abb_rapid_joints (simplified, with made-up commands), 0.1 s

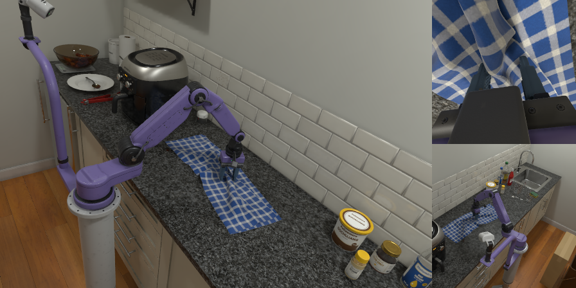R joints -6 19 41 96 0 42 -75, 535 -86 14, 0 0 -100, 87 -48 0, 47. Camera -245 -765 809, 60 60 -53, 77 -62 16
MoveAbsJ [-5.5,19.4,41.3,96.4,0.0,42.1,-74.9], v10, fine, tool0;
g_MoveTo 47.4;

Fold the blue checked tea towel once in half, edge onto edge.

MoveAbsJ [-5.4,19.2,42.2,95.5,0.0,42.2,-74.9], v40, fine, tool0;
g_MoveTo 53.3;
